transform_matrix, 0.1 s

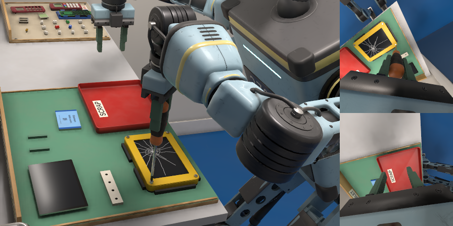R 418 -374 165, -2 -1 -100, -100 0 2, 56. L 434 75 201, 0 1 -100, 70 72 1, 29. Base. Camera 758 813 708, -36 -78 -52, -93 35 13
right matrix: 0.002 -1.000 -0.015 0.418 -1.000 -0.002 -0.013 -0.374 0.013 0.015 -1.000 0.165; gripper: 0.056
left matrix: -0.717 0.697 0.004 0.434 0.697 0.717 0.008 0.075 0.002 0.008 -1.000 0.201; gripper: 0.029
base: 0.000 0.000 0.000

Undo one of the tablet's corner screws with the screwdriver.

right matrix: 0.002 -1.000 -0.015 0.417 -1.000 -0.002 -0.013 -0.374 0.013 0.015 -1.000 0.165
left matrix: -0.715 0.699 0.004 0.434 0.699 0.715 0.008 0.075 0.003 0.008 -1.000 0.201; gripper: 0.001
